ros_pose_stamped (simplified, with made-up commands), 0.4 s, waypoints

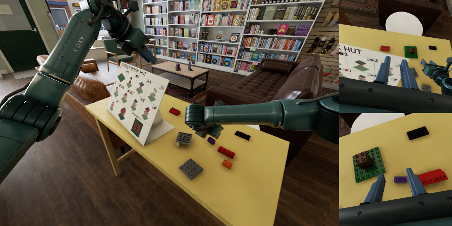R 569 -167 66, 51 -48 -72, -69 -73 0, 45. L 640 84 342, 50 -50 -71, -72 -70 -1, 22. Base. Camera 118 2 452, 84 2 -55, 3 -100 0
right_pose: {position: {x: 0.5688, y: -0.1669, z: 0.0663}, orientation: {x: 0.861, y: -0.344, z: 0.349, w: 0.138}}
right_gripper: {position: 0.0454}
left_pose: {position: {x: 0.6402, y: 0.0844, z: 0.3416}, orientation: {x: 0.850, y: -0.361, z: 0.355, w: 0.145}}
left_gripper: {position: 0.0223}
base: {forward: 0.0000, left: 0.0000, turn_left: 0.000}

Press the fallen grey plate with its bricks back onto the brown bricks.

right_pose: {position: {x: 0.5695, y: -0.1536, z: 0.0884}, orientation: {x: 0.940, y: -0.157, z: 0.299, w: 0.047}}
left_pose: {position: {x: 0.6404, y: 0.0846, z: 0.3413}, orientation: {x: 0.850, y: -0.361, z: 0.355, w: 0.145}}
